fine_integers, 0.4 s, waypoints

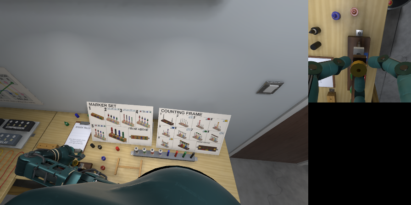R 89 486 955, -1 0 -100, -99 12 1, 33, tips 0 -25 152, 21 12 152, -21 12 151. Base. Head 25 52. Camera 97 32 1706, 56 26 -79, 42 -91 0
8915,48626,95476,20820,-23441,-59,3294,0,-2545,15219,2141,1236,15216,-2090,1207,15142,0,0,0,4348,9071

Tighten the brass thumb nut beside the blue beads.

8988,48578,95393,29216,-11448,32,3694,0,-2624,15218,2273,1297,15223,-2332,1331,15249,0,-1,1,4329,9071
